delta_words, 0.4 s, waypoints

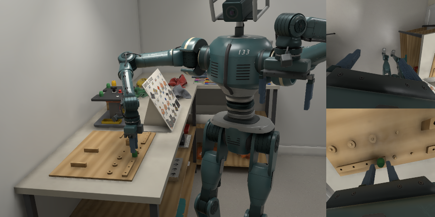R -155 612 1277, 0 100 0, 18 0 98, 32. L 325 281 846, 0 100 0, -81 0 58, 110. Base. Camera 673, -1 32 95, 100 4 0

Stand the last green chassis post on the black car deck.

R down 24 away 1 L right 0 B500500500
